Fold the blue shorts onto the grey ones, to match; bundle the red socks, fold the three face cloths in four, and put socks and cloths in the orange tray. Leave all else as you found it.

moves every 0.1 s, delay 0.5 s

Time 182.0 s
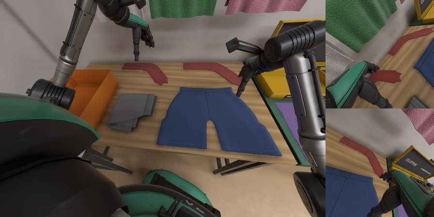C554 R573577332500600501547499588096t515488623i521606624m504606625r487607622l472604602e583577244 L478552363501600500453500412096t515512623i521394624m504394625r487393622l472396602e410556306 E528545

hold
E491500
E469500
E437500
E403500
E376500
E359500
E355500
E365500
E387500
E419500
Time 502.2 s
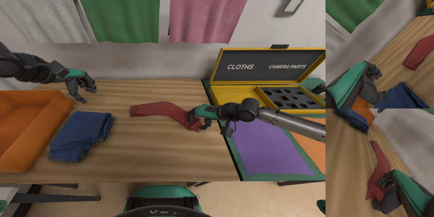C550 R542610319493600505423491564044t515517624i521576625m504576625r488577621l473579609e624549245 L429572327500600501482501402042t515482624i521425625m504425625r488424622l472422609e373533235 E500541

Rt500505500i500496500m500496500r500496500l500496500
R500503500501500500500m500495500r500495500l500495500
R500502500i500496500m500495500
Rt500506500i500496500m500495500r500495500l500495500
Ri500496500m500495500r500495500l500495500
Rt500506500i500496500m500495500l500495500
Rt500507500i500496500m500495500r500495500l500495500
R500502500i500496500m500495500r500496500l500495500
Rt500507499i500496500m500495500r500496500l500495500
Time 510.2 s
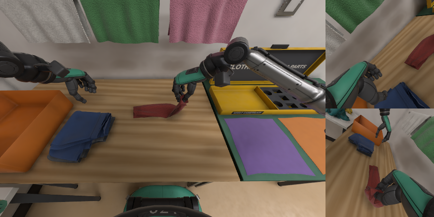C550 R518574326497600500406498535000t516537625i521552626m504552626r487547622l473549609e607550274 L429572327500600501482501402042t515482624i521425625m504425625r488424622l472422609e373533235 E500541

hold
hold
hold
hold
hold
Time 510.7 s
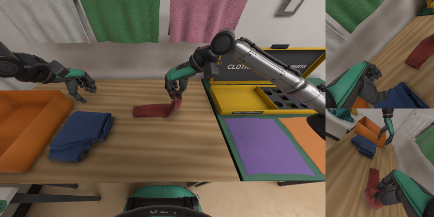C550 R512572327501600500405501530000t516537625i521552626m504552626r487547622l473549609e602549279 L429572327500600501482501402042t515482624i521425625m504425625r488424622l472422609e373533235 E500541

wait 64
R496500501499498499500
R492501502499497499500
R490501503499496498500
R490502503500496497500
R488502503500496497500
R488503503500495497500
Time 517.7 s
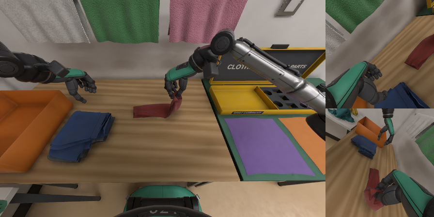C550 R512572327501600500405501530000t516537625i521552626m504552626r487547622l473549609e602549279 L429572327500600501482501402042t515482624i521425625m504425625r488424622l472422609e373533235 E500541

R487503503499495497500
R487504503499495497500
R486504504500495497500
R485505504500495496500
R485506504500495496500
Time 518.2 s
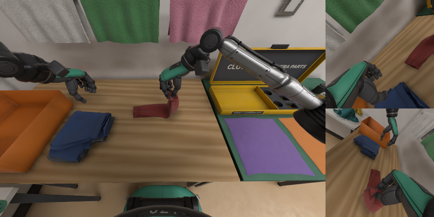C550 R507573329505600499403505523000t516537625i521552626m504552626r487547622l473549609e595549284 L429572327500600501482501402042t515482624i521425625m504425625r488424622l472422609e373533235 E500541

R485506504500495496500
R485507503500495495500
R484507503500495495500
R483508504500496495500
R483509503500496495500
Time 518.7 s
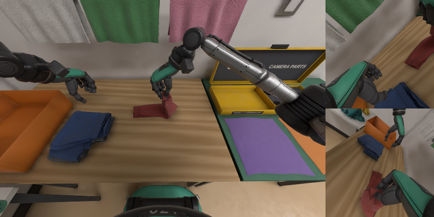C550 R500576331512599498402512513000t516537625i521552626m504552626r487547622l473549609e585548290 L429572327500600501482500402042t515482624i521425625m504425625r488424622l472422609e373533235 E500541

R484510503500496495500
R484511503500496495500
R484512503501496495500
R484512503501496495500
R485513503501497495500
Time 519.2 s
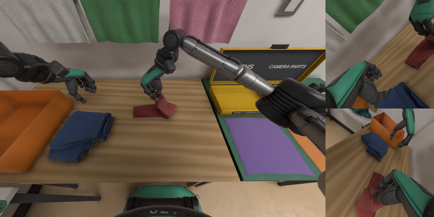C550 R492580333521598498402521505000t516537625i521552626m504551626r487547622l473549609e573547294 L429572327500600501482501402042t515482624i521425625m504425625r488424622l472422609e373533235 E500541

R486513502500497495500
R487514502500497495500
R488513503501497495500
R489513502501498495500
R490513502501498496500
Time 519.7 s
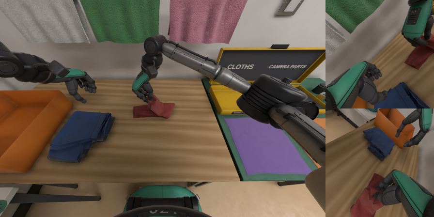C550 R484586335530595500405530498000t516537625i521552626m504551626r487547622l473549609e561546296 L429572327500600501482500402042t515482624i521425625m504425625r488424622l472422609e373533235 E500541

R491513502501498496500e483496499
R491513501501498496500e483493500
R492512501501498496500e484493499
R493513501501499496500e485497498
R494511502501499497500e485499498
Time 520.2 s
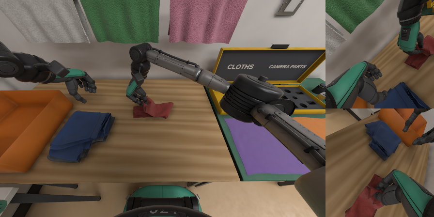C550 R477593336539592502408539493000t516537625i521552626m504551626r487547622l473549609e550546296 L429572327500600501482500402042t515482624i521425625m504425625r488424622l472422609e373533235 E500541

R495511501500499497500
R495510500500499497500
R496509500501499498500
R498505500501499499500
R499502500
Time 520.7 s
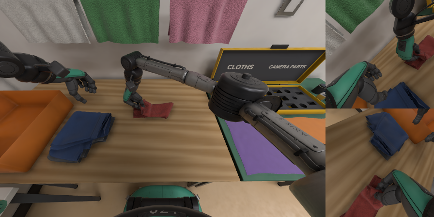C550 R473601337546589504412546491000t516537625i521552626m504551626r487547622l473549609e541544295 L429572327500600501482501402042t515482624i521425625m504425625r488424622l472422609e373533235 E500541

R500500500
hold
hold
hold
hold
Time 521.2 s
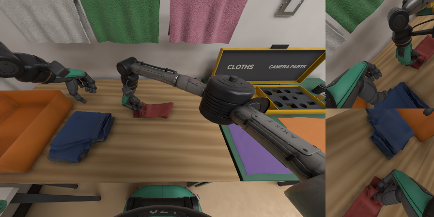C550 R472605338549587506414550490000t516537625i521552626m504551626r487547622l473549609e537545294 L429572327500600501482501402042t515482624i521425625m504425625r488424622l472422609e373533235 E500541

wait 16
R497500500499500502500l499500500
R495500500499500505500t501514494i500494497m500500498r499506501l498506501
R494501500499500507500t500496498i501510500m499513500r500514501l497518501
R494501500500500507500t499484499i500518500m500521500r499524501l500525500
R494500499500500507500t499480500i500521499m500517500r500519500l501519499
R494500499499501507500i500515499m500513500r501510499e508500502
R495501499499501507500t500493501i500506500m500505500r501506499l501505499e508498502
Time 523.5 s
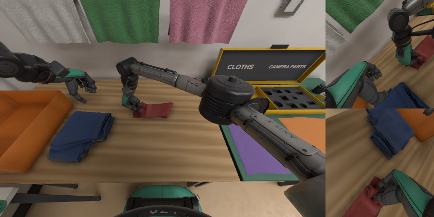C550 R470605338547588505413548490000t516537625i521552626m504551626r487547622l472549609e537546294 L429572327500600501482501402042t515482624i521425625m504425625r488424622l472422609e373533235 E500541

R495501500499500508500i500501500e508500502
R495500500499500508500r500504500
R495501499499501508500t500501500
R494500500499501508500
R494500500499501507500e506502501
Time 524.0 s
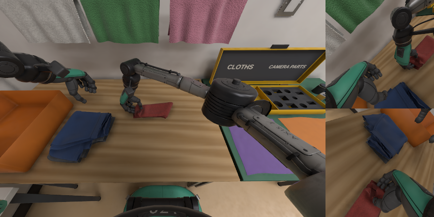C550 R467606337536593504407536490038t515520624i521574625m504573625r487570622l472574609e541547295 L429572327500600501482500402042t515482624i521425625m504425625r488424622l472422609e373533235 E500541

R493500499499501506500e503498501
R493500499500501504500e501498501
R492500499500501503500e497499499
R490500499500501503500e494501499
R488499500500501503500
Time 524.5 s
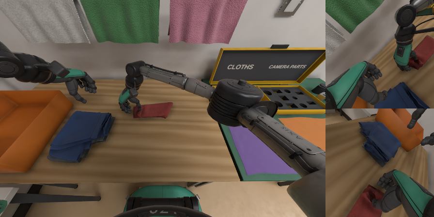C550 R463606337522598502403522490039t515519625i521574625m504574625r488575622l472577609e544549295 L429572327500600501482500402042t515482624i521425625m504425625r488424622l472422609e373533235 E500541

R488500499
R493499499
hold
hold
hold
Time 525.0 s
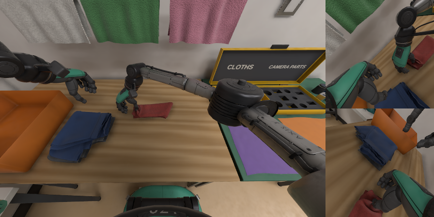C550 R458606337515599501402515492039t515520625i521574625m504574625r488575622l472577609e543548295 L429572327500600501482501402042t515482624i521425625m504425625r488424622l472422609e373533235 E500541

hold
R500492501500500501500t500498500i500503500m500503500r500502500l500503500
R500485501500501502500t500495500i500505500m500505500r500505500l500505500
R501481500500501502500i500505500m500505500
R501481499500501502500e507489504
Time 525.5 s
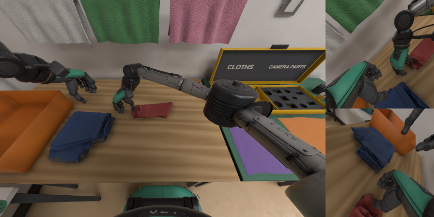C550 R456606337515599501401515492039t515520625i521574625m504574625r488575622l472577609e541548294 L429572327500600501482501402042t515482624i521425625m504425625r488424622l472422609e373533235 E500541

R502482500499501502500e508489504
R503484501499501503500e508493503
R505487500499502503500
R510488501500503503500
R516491500500503503500
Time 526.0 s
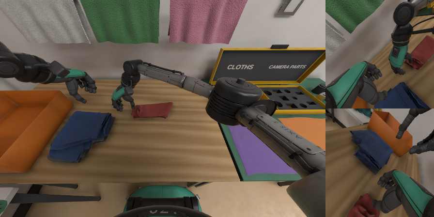C550 R456600337512599501401512493048t515515625i521579625m504579625r488579622l472581609e544545296 L429572327500600501482501402042t515482624i521425625m504425625r488424622l472422609e373533235 E500541

R522491501500504503500
R527492502500504504500
R530492502499505504500
R532493502499505504500
R533495502500505504500e537500494
